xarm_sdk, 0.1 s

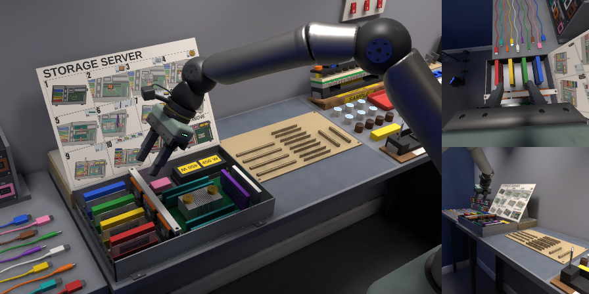R 563 449 179, 0 57 -82, 100 0 0, 51. Camera -227 790 825, 68 -46 -57, -53 -85 4
arm.set_servo_cartesian([563.1, 449.2, 179.1, -179.8, -34.8, 89.6])
arm.set_gripper_position(391)

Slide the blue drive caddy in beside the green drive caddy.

arm.set_servo_cartesian([547.0, 437.1, 193.1, -179.6, -34.7, 89.7])
arm.set_gripper_position(418)
